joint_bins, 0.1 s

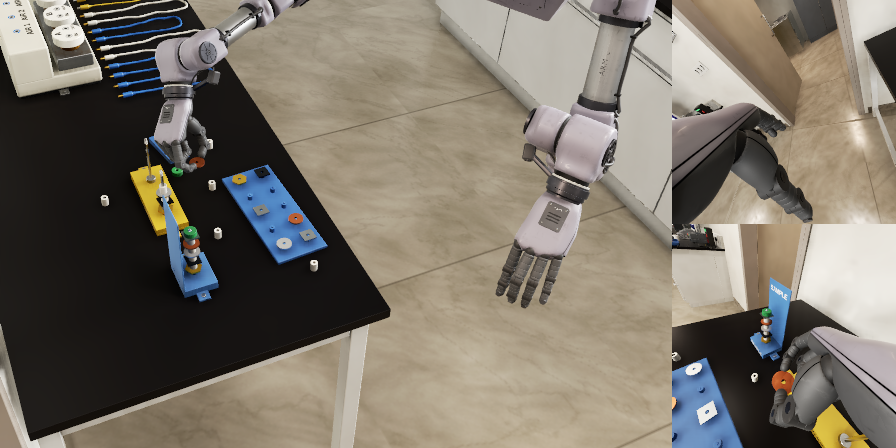R joints -2 41 90 70 -57 -5, 450 -420 136, -10 43 -90, 99 9 -7, 14, tips 15 25 109, 22 65 110, 5 44 69, -12 41 61, -27 39 56. L joints 13 7 122 7 -98 4, 494 296 315, 0 0 -100, -100 0 0, 96, tips 15 12 123, 26 -105 124, 5 -106 125, -16 -106 122, -40 -102 103. Torso joints 613. Base. Camera 1436 496 1285, -62 -36 -70, -55 83 5

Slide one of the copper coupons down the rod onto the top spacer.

144 126 112 129 119 120 30 128 128 128 128 128 128 128 128 128 128 128 128 128 128 128 128 128 128 128 128 128 255 128 128 128 128 128 128 128 128 128 128 128 128 128 128 128 128 128 128 128
